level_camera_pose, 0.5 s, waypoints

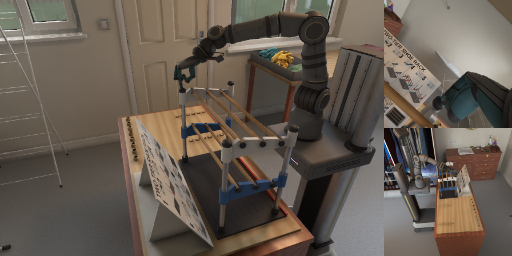R -44 330 852, -21 96 -15, -92 -25 -31, 0, tips 18 37 67, 15 39 104, 5 36 63. Base. Camera 704, -1 51 86, 100 2 0
R489583463479596485408475469000t500500500i500500500m500500500 B500500500

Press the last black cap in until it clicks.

R489587463479597485408475469000i499503501
